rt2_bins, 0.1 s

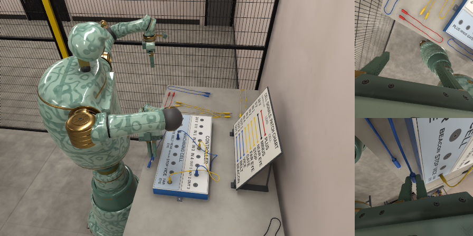R 261 -92 81, 2 -63 -77, 93 -27 24, 11. L 302 407 325, 0 0 -100, 0 -100 0, 110. Base. Camera 309 -888 1024, 7 74 -67, 99 -12 -2

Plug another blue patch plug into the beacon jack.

0 128 129 144 137 137 129 255 128 128 128 128 128 128 0 128 128 128
